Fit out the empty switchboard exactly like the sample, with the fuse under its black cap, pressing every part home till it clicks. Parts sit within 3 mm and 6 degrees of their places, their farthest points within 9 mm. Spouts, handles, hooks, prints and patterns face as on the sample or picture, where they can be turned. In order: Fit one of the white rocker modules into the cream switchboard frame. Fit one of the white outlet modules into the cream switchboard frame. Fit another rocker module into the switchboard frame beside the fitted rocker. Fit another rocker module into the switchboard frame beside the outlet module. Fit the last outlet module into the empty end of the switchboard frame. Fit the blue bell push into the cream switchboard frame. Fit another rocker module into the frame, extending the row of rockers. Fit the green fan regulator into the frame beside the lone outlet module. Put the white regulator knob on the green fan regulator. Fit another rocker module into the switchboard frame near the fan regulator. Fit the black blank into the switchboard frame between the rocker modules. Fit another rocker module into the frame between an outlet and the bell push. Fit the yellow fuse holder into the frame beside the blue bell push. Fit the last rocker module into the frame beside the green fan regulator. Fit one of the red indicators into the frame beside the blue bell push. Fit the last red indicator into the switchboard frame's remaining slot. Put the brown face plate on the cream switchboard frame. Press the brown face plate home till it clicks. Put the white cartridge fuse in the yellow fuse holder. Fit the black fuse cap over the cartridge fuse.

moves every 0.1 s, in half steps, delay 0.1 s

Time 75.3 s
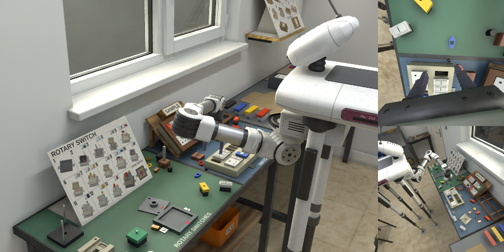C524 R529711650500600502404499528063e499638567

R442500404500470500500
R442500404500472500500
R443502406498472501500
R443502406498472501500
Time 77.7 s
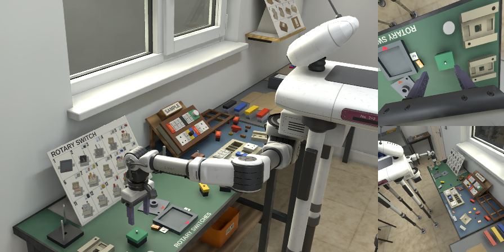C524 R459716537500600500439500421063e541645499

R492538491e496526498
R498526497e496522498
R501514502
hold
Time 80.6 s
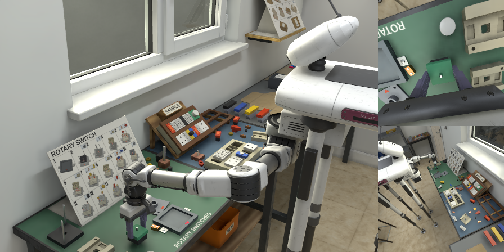C524 R458728536500600501440500420054e539652498

R520408533500508500500
R534420557500514500500
R547440574500520500500
R554468586499522498500
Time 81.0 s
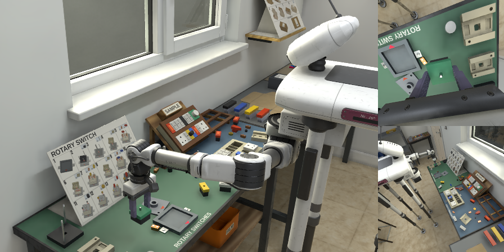C524 R462708542499600501436500424054e542642499

R558488593499524498500
R559498598502524499500
R559500598502524499500
R558500596502524499500
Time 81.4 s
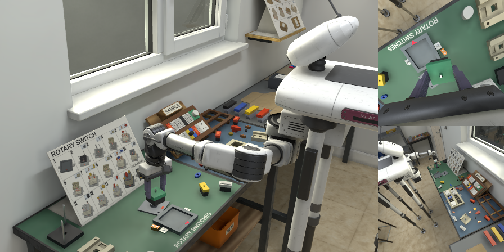C524 R474704561500600500423500436054e541637500

R558500596500526500500
R559500595500526500500
R560500597500524500500
R559500598502524499500
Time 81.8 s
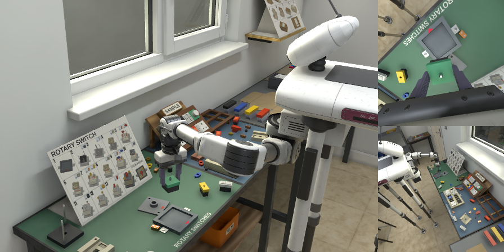C524 R487704582499600500413499451054e535635505

R558500596502524499500
R558500596500524500500
R560500597500526500500e440500564
R560500597500526500500e431530567
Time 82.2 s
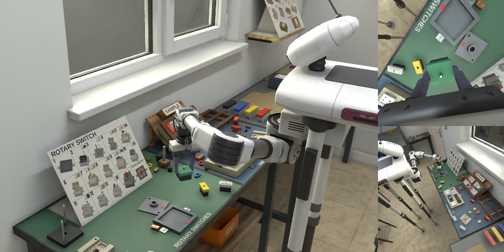C524 R499704602500600500406500467054e525633515

R558500596502524499500e431532576
R558500596502524499500e439510588
R558498596500524500500e445496596
R560498597500524500500e451494604
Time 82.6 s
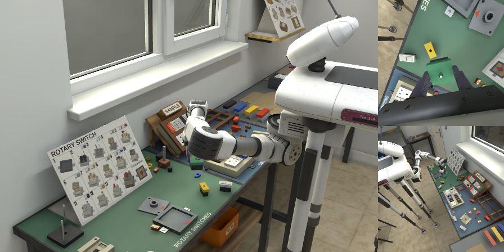C524 R512704622500600500401500485054e511637531

R559500598502524499500
R558500596502526499500
R559500595500526500500
R559500595500524500500
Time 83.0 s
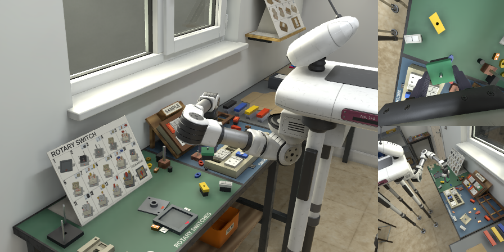C524 R525704642500600500400500503054e502636555

R559500598502524499500
R559500598502524499500
R559500595501524502500
R559498595501526502500
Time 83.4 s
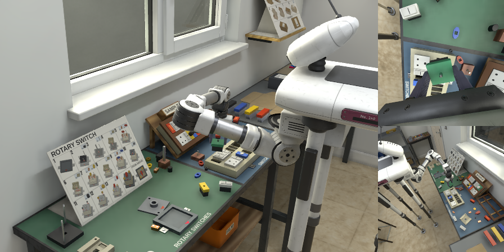C524 R536704660500600500402500519054e499635581

R559498595502526499500
R559500598502524499500
R558502596502524499500
R556506590500524500500
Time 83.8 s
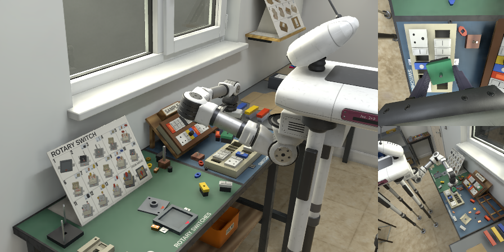C524 R551704683500600500408500539054e504637605

R551512581500522500500
R540518567503516501500
R530526550503512501500
R521536534502508499500
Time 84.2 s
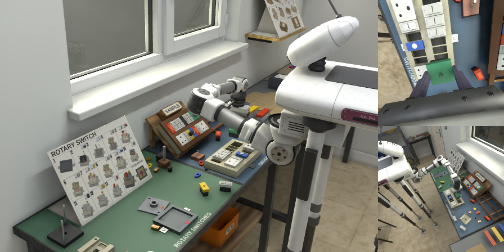C524 R562707700500600500415500552054e512641624

R513544522500506500500
R504538511
R500526504
R500514500
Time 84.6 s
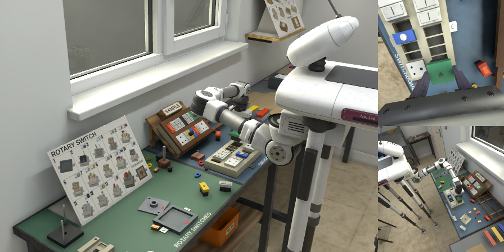C524 R565715705500600500417500556054e515645629

hold
hold
hold
R500504500
R500512500501502497500
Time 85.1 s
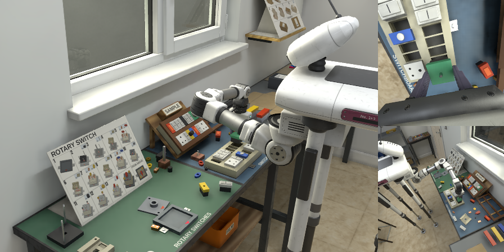C524 R565717705500600500417500556054e515646630

R500518500
R500520500500500500500
R500522500
R502522499
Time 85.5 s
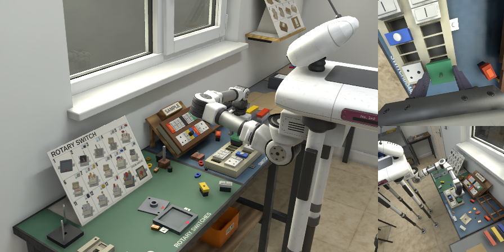C524 R565719705501600501418500557054e515648630

R500522500
R500520500
R500520500
R500522500
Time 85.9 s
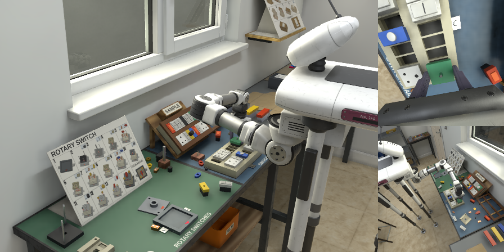C524 R565724705500600500418500557054e515650630

R499522498
R500522500
R500530500
R500538500
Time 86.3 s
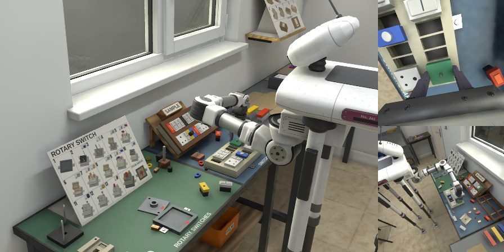C524 R565727705500600501418500557054e515652631

R499540498
hold
hold
R500524500
R500510500
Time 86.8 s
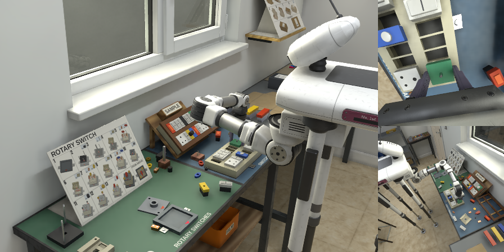C524 R565727705500600501418500557054e515652631

R500502500
R500496500
hold
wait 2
R500496500500500500510
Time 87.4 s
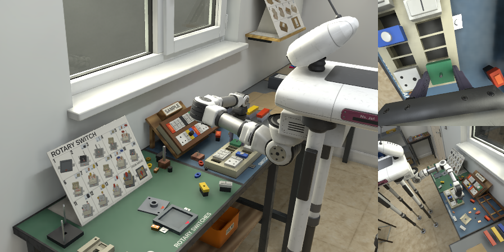C524 R565727705500600501418500557054e515652630

R500496500500500500509
hold
hold
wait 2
R500496500
